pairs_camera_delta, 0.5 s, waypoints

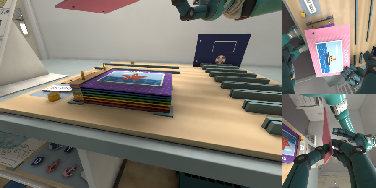R 57 -184 199, -88 20 -42, -1 -91 -42, 0, tips 0 -5 145, 12 9 146, -12 7 146. L -73 -217 173, 20 86 47, 50 -50 71, 126, tips 0 82 141, 12 -81 143, -12 -81 143. Base. Head 13 25. Camera 897, 0 -91 -42

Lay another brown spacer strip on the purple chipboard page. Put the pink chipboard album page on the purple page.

R: position x=+0 y=+0 z=+0 rotation rx=+0.2 ry=+0.1 rz=+0.1 grip=+1 thumb thumb_x=+0 thumb_y=+24 thumb_z=-14 index index_x=+0 index_y=-21 index_z=-11 middle middle_x=+0 middle_y=-22 middle_z=-13 | L: position x=+7 y=+16 z=+3 rotation rx=-0.2 ry=-10.3 rz=-7.3 thumb thumb_x=+0 thumb_y=+1 thumb_z=+0 index index_x=+0 index_y=+0 index_z=+0 middle middle_x=+0 middle_y=+0 middle_z=+0 | base forward=+0 left=+0 turn_left=+0.0
